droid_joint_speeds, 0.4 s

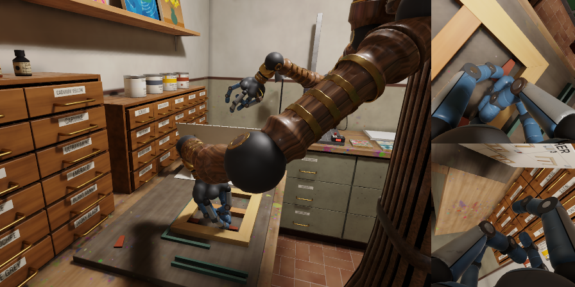R joints 87 64 -95 142 34 -91 64, 586 -392 1207, 59 -17 -79, 76 -22 61, 6, tips 0 34 122, 35 0 179, 0 60 179, -35 0 179. L joints 41 54 -102 90 77 -96 55, 499 127 910, -47 0 -88, -88 1 47, 0, tips 0 -33 117, 13 0 177, 0 5 156, -13 0 177. Torso joints 546. Base. Camera 331 886 1423, 26 -92 -29, -96 -28 2

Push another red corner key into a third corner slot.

[0.00, 0.00, 0.00, 0.00, 0.00, 0.00, 0.00, 0.97, 0.000, 0.000, 0.000, 0.000, 0.000, 0.000, 0.000, 0.000, 0.000, 0.000, 0.000, 0.000, 0.04, -0.01, -0.01, 0.05, -0.02, 0.01, 0.05, 1.00, 0.000, 0.000, 0.000, 0.000, 0.000, 0.000, 0.000, 0.000, 0.000, 0.000, 0.000, 0.000, 0.000, 0.000, 0.000, 0.000]
